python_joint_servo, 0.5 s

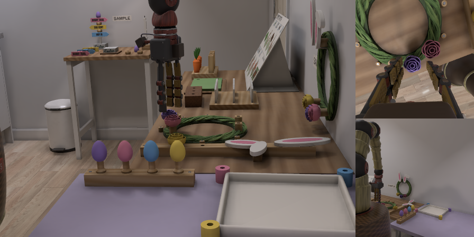R joints -32 32 29 81 0 38 58, 561 333 888, -1 0 -100, -43 -90 1, 54. Torso joints 278. Base. Camera 639 -946 1196, -4 96 -27, 100 3 -4
arm.servo_j([-0.559, 0.564, 0.499, 1.419, 0.000, 0.660, 1.006])
arm.gripper.move(0.054)
torso.move(0.278)
base.move(0.000, 0.000, 0.000)

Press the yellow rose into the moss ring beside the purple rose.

arm.servo_j([-0.441, 0.485, 0.524, 1.499, 0.000, 0.632, 0.542])
